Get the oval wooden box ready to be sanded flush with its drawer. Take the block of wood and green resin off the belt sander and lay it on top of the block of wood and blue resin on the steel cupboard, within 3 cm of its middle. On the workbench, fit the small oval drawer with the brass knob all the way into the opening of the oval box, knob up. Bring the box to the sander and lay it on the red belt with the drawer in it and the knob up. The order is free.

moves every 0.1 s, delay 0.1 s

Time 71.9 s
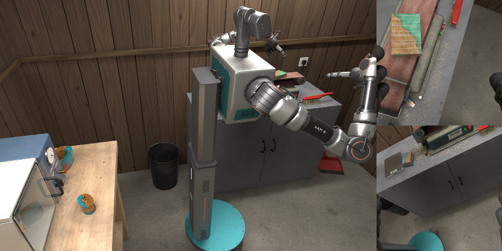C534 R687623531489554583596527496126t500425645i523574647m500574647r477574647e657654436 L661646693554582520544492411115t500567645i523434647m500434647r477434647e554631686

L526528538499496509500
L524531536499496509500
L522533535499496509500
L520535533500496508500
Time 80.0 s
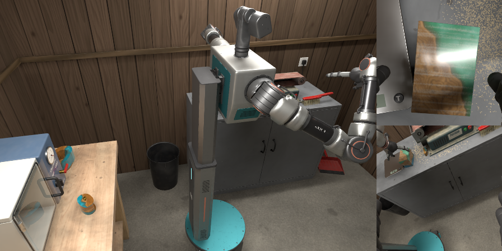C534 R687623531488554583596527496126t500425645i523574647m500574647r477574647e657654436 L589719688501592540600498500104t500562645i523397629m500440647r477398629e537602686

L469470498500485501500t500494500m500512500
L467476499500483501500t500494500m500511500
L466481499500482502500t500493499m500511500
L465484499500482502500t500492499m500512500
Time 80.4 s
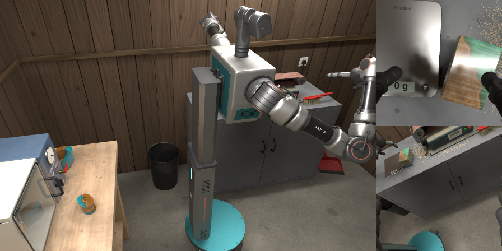C534 R687623531488554583596527496126t500425645i523574647m500574647r477574647e657654436 L574707687490592539597500525084t500555646i523397629m500454647r477398629e535586681

L465485498501482502500t500492500m500512500
L464487498501482502500t500491500m500512500
L463489498501482502500t500491500m500512500
L463490499500483502500t500491500m500506500
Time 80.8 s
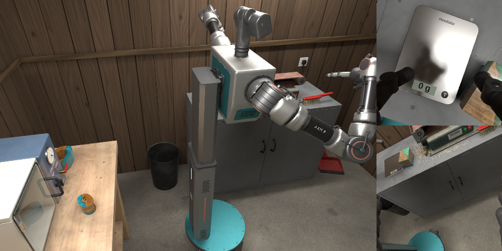C534 R687623531488554583596527496126t500425645i523574647m500574647r477574647e657654436 L557701687478591536586501551061t500546645i523397629m500468647r477398629e532576677

L462491499500483501500t500491500m500506500
L461492498501482501500t500490500m500504500
L460492498501482502500t500489500
L460493498500483502500t500488500
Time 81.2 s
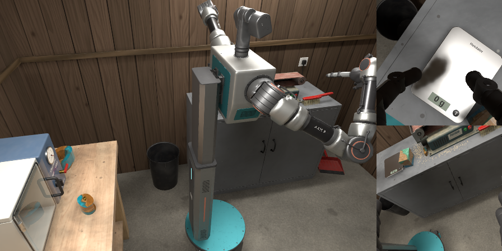C534 R687623531488554583596527496126t500425645i523574647m500574647r477574647e657654436 L540698686467590530569501572044t500536645i523397629m500474647r477398629e529568671

L459494499500483502500t500496499i500501501m500507498
L457495499501482501500t500488497i500503503m500520493r500503503
L455495498501482501500t500496500i500501500m500499500r500499500
L454496498500483502500t500491498i500501501m500506498r500502502
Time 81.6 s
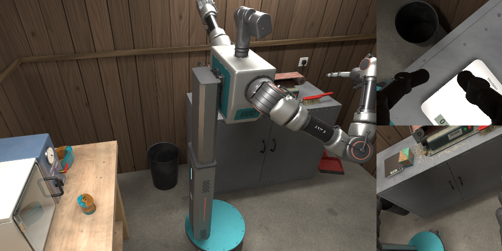C534 R688623531488554583596527496126t500425645i523574647m500574647r477574647e657654436 L520695685459589521547501588023t500526644i523399631m500486643r477398630e526562667

L453497498500483502500t500501501i500498498m500489503r500499499
L451497499501483501500m500493502r500499499
L450497499501483501500
L452498498501485501500i500498498
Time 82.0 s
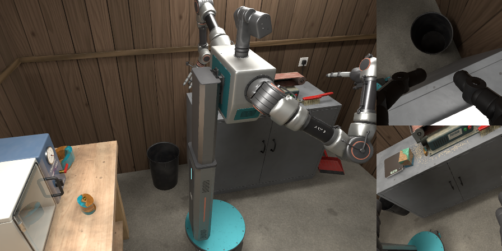C534 R688623531488554583596527496126t500425645i523574647m500574647r477574647e657654436 L498694685453588510522501598032t500526645i523400631m500476646r477400631e523561664

L456499498500487501500
L466500498500491501500
L477500499500494501500
L489500500r500498498
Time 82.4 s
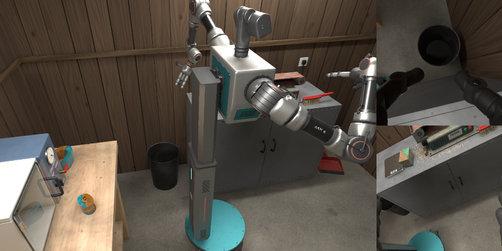C534 R687623531488554583596527496126t500425645i523574647m500574647r477574647e657654436 L482694684452587503507501600033t500526645i523399631m500475647r477399631e517562663

hold
hold
hold
hold
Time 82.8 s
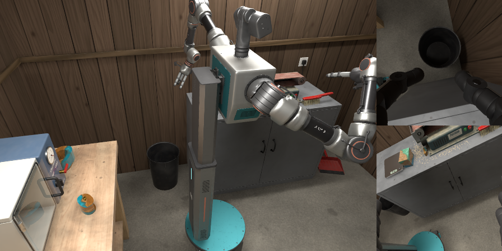C534 R688623531488554583596527496126t500425645i523574647m500574647r477574647e657654436 L482694684451587502506501600033t500527645i523399631m500475647r477399631e517562663

B500500503
B500500510
B500499517
B500499523
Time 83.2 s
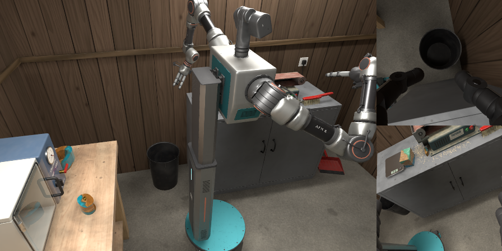C534 R687623534486554583596527498126t500425645i523574647m500574647r477574647e660654439 L478694682451587501503501600033t500527645i523399631m500475647r477399631e513562662

B500499530
B500498536
B500497542
B500498548
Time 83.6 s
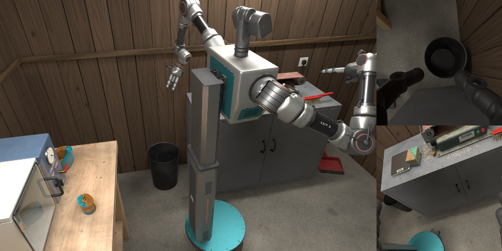C534 R686623549477554581596527509126t500425645i523574647m500574647r477574647e669654451 L461694673451587496492501600033t500527645i523399631m500475647r477399631e498562656

B499498553
B499497558
L499500500 B500496563
B499496567
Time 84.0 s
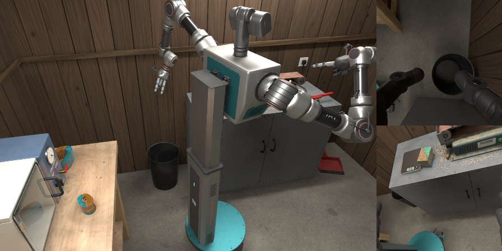C534 R680623572463555575593527526126t500425645i523574647m500574647r477574647e681654473 L436694653453587487475501597033t500527645i523399631m500475647r477399631e476562644

B498496571
B499496574
B499496576
B497496578
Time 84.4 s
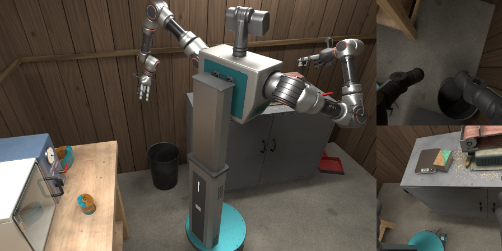C534 R666623599447554565584527547126t500425645i523574647m500574647r477574647e689654502 L411693623457587477453501588033t500527645i523399631m500475647r477399631e451562623

B497496580
B498496582
B497496582
B496496582
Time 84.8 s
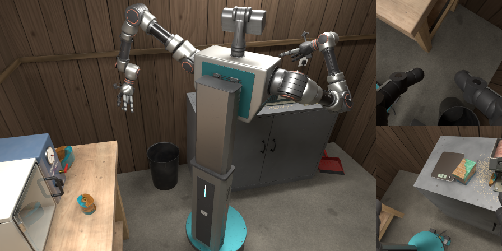C534 R643623624432555549570527566126t500425645i523574647m500574647r477574647e690654536 L390693582464587467433501574033t500527645i523399631m500475647r477399631e429562593

B496497581
B497497580
B497497578
B496498576
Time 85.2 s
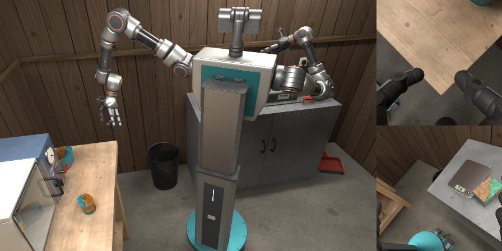C534 R618623640423555533554527580126t500425645i523574647m500574647r477574647e685654561 L381694544473587460418501557033t500527645i523399631m500475647r477399631e418562567

B496498573
B496498570
B497498566
B497499561
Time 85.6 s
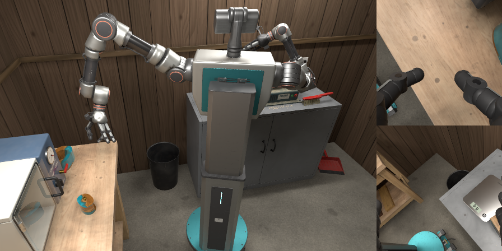C534 R587623651417555513532527591126t500425645i523574647m500574647r477574647e668654595 L380694499484587454406501535033t500527645i523399631m500475647r477399631e411562526

B497500557
B498499552
B498499546
B498500540
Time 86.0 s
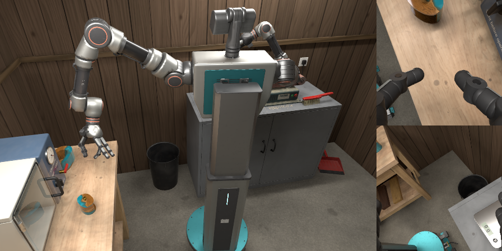C534 R564623655416555499517527595126t500425645i523574647m500574647r477574647e654654612 L385694471491587452402501519033t500527645i523399631m500475647r477399631e411562503

B498500534
B499500528
B499500521
B499500515
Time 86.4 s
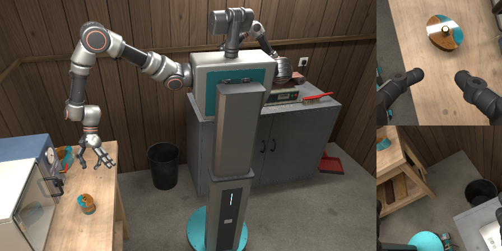C534 R552623655417555492508527596126t500425645i523574647m500574647r477574647e645654621 L390694456496587452401501510033t500527645i523399631m500475647r477399631e413562489

B500500508
hold
hold
hold
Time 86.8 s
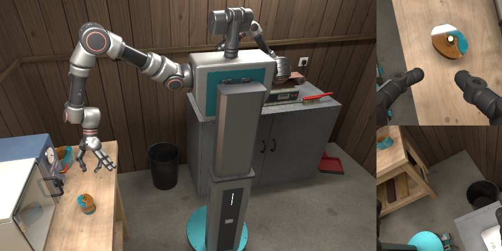C534 R550623655417554491507527596126t500425645i523574647m500574647r477574647e643654622 L391693453496587451400501509033t500527645i523399631m500475647r477399631e413562488

hold
hold
L497505492
L494512484501500500500
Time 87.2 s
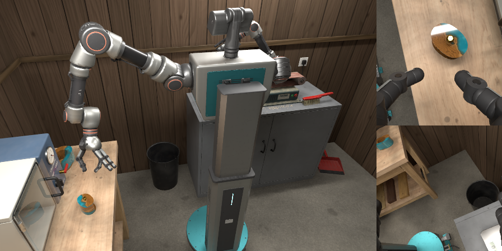C534 R550623655417554491507527596126t500425645i523574647m500574647r477574647e643654622 L390694452496587451400501509033t500527645i523399631m500475647r477399631e413563487

L491519477
L489524471502499500500
L489531471503499501500
L491535476502499501500
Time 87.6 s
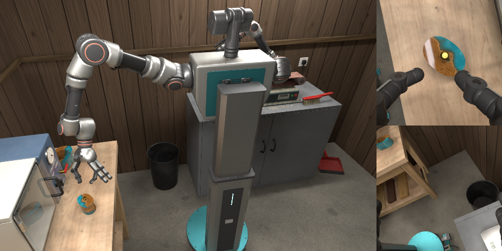C534 R550623655417554491507527596126t500425645i523574647m500574647r477574647e643654622 L386705441497589454400500508034t500527645i523399631m500475647r477399631e410574478

L494533486
L497528494e490526497
L499520499e493519499
L500512500e494511503
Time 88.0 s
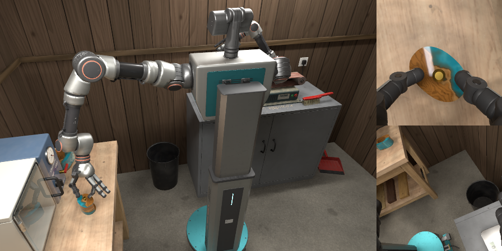C534 R550623655417554491507527596126t500425645i523574647m500574647r477574647e643654622 L384718437497589455400500507034t500527645i523399631m500475647r477399631e406586475

L500506499e496505503
Le499501501
hold
hold
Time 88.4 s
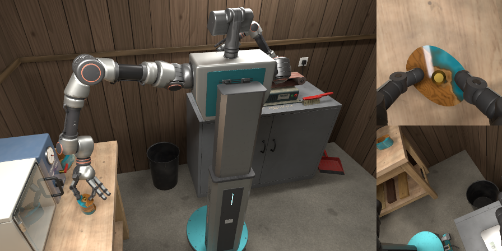C534 R550623655417554491507527596126t500425645i523574647m500574647r477574647e643654622 L384720436497589455400500507034t500527645i523399631m500475647r477399631e405588476

Lt500497500i500498498m500503500r500498498
Lt500495500m500505500
Lm500505500
Lt500495500m500505500
Lt500495500m500505500
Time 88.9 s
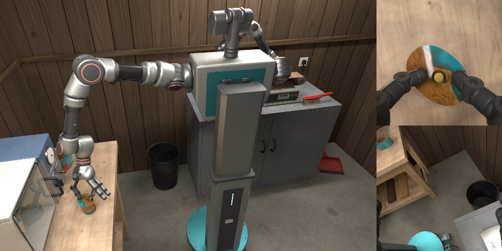C534 R550623655417554491507527596126t500425645i523574647m500574647r477574647e643654622 L384719436497589455400500507025t500523645i523400631m500480647r477400632e406588476

Lt500495500m500505500
Lt500495500m500505500
Lt500495500m500505500
Lt500495500m500505500
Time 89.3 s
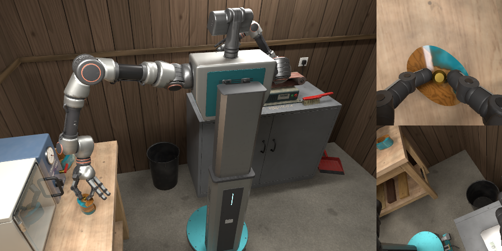C534 R550623655417554491507527596126t500425645i523574647m500574647r477574647e643654622 L384719436497589455400500507015t500517645i523400631m500485647r477400632e406588476

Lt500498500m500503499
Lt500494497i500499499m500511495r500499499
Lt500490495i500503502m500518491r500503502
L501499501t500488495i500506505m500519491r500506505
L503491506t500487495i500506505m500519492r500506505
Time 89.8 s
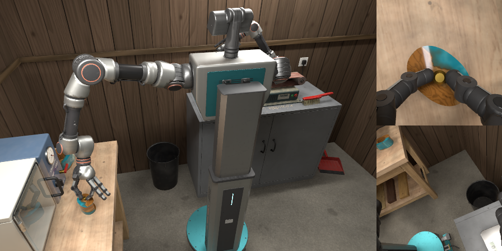C534 R550623655417554491507527596126t500425645i523574647m500574647r477574647e643654622 L384719436497589455400500507011t500516645i523403634m500487646r477404634e405588476

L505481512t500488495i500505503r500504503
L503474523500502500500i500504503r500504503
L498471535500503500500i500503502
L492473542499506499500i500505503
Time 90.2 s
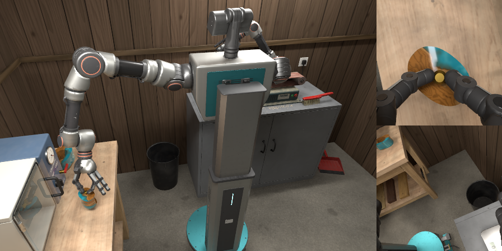C534 R550623655417555491507527596126t500425645i523574647m500574647r477574647e643654622 L385712442496589455400500509010t500515644i523409639m500487646r477408638e406580480

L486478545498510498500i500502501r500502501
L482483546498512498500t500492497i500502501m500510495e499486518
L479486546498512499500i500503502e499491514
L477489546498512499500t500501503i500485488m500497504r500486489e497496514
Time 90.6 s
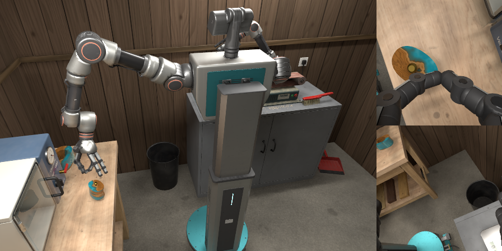C534 R550623655417555491507527596126t500425645i523574647m500574647r477574647e643654622 L379701465490588453403502524000t500510642i523413641m500497643r477412640e407569491

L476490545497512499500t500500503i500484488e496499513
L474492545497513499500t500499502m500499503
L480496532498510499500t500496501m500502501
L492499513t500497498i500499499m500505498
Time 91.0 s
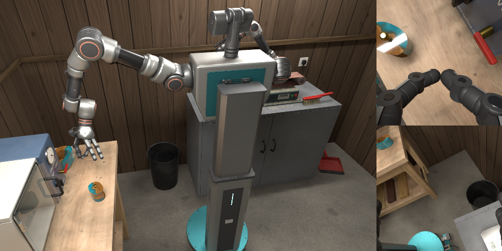C534 R550623655417554491507527596126t500425645i523574647m500574647r477574647e643654622 L368697485483586452409506542000t500510645i523398630m500494647r477399630e405570496

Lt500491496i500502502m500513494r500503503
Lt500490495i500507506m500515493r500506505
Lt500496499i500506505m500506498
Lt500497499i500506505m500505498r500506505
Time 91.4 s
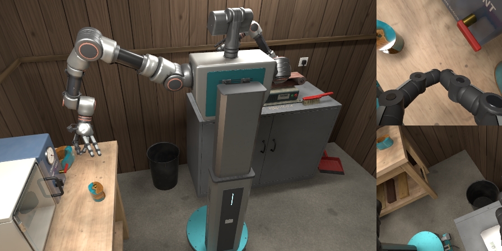C534 R550623655417554491507527596126t500425645i523574647m500574647r477574647e643654622 L368697486482586452410506544000t500509645i523401633m500496646r477402633e405570496

Li500503502m500505498r500505504
Lt500498498i500501501m500503498r500504503
Lt500506500i500497498m500494500r500498498
Lt500515500i500492494m500483500r500494495
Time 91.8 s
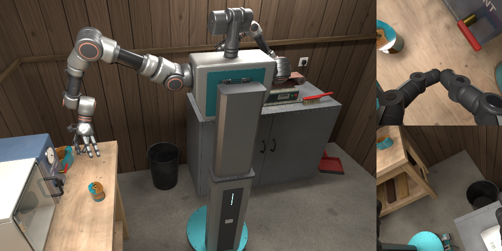C534 R550623655417554491507527596126t500425645i523574647m500574647r477574647e643654622 L368697486482586452410506543000t500509645i523407637m500495647r477407637e405570496

Lt500518500m500480500r500491493
Lt500514500i500494495r500493494
hold
Li500498498r500498498
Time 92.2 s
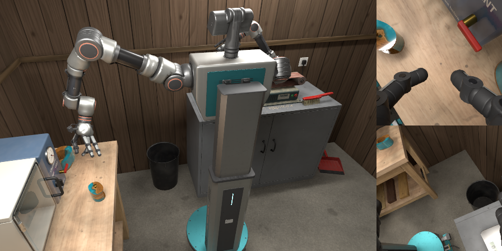C534 R550623655417554491507527596126t500425645i523574647m500574647r477574647e643654622 L368697486482586452410506543031t500525645i523399630m500476647r477399631e405570496

Lt500501500m500499500
L503501497500499500500
L508504490501498500500
L515507481502496500500
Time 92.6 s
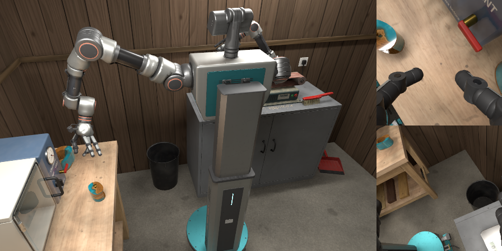C534 R550623655417554491507527596126t500425645i523574647m500574647r477574647e643654622 L369697485483586452410506543035t500527645i523398629m500474647r477398629e405570496

L522509472502492501500
L525511467503488501500
L526512466505486500500
L524512468505484501500
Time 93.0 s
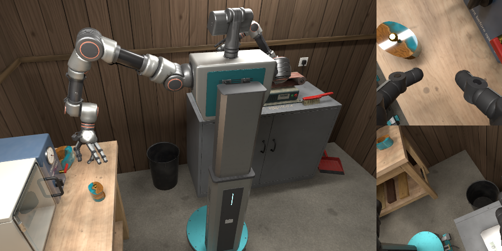C534 R550623655417554491507527596126t500425645i523574647m500574647r477574647e643654622 L378702472489588454405503530035t500527645i523398629m500474647r477398629e406570492

L520512472505484501500
L517514476505484500500
L515517478505484500500e504514475
L511521481504487501500e502517478
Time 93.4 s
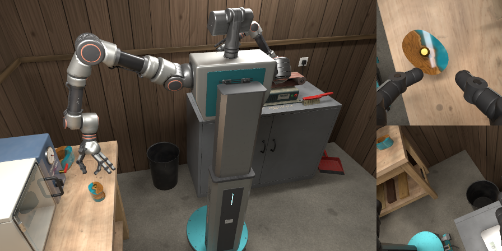C534 R550623655417554491507527596126t500425645i523574647m500574647r477574647e643654622 L387708460499591459400501505035t500527645i523398629m500474647r477398629e407575483

L508525487502492501500
L504523492501496500500
L501517497
L500510500
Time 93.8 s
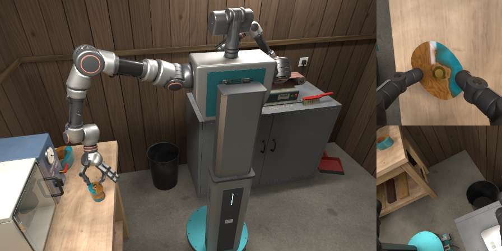C534 R550623655417554491507527596126t500425645i523574647m500574647r477574647e643654622 L390718454503593462400500494035t500527645i523398629m500474647r477398629e405583481

L500504500
hold
hold
hold
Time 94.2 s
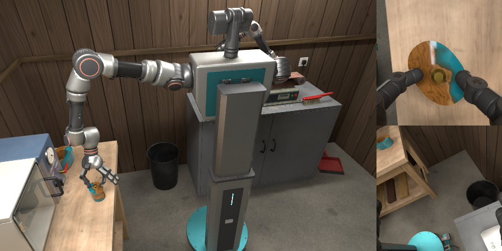C534 R550623655417554491507527596126t500425645i523574647m500574647r477574647e643654622 L390720455502593462400500494035t500527645i523398629m500474647r477398629e404584481

Lt500495500m500505500
hold
Lt500495500m500505500
Lt500495500m500505500
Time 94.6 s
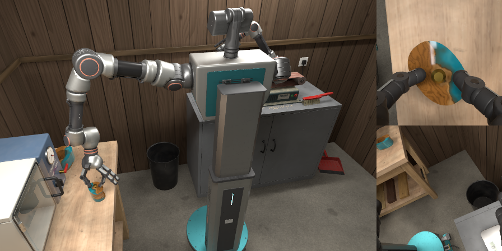C534 R550623655417554491507527596126t500425645i523574647m500574647r477574647e643654622 L390720455502593462400500494027t500523645i523398629m500479647r477398629e404584481

Lt500495500m500505500
Lt500495500m500505500
Lt500495500m500505500
Lt500495500m500505500
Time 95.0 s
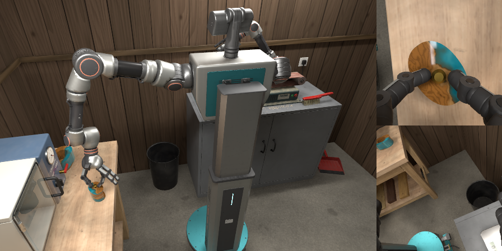C534 R550623655417554491507527596126t500425645i523574647m500574647r477574647e643654622 L390720455502593462400500494016t500518645i523398629m500484647r477398629e404584481

Lt500495500m500505500
Lt500498499m500503499
Lt500494497i500503503m500510495r500503503
Lt500490495i500506505m500517492r500506505
